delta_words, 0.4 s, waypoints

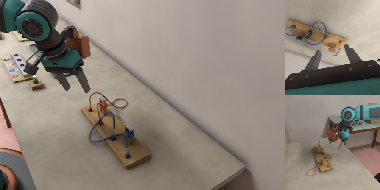R -173 414 654, 33 93 14, -87 24 44, 70. Camera 566, 4 55 84, 100 -7 0

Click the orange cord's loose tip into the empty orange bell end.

R right 1 up 11 near 1 tipnear 6 cw 1 tipleft 1
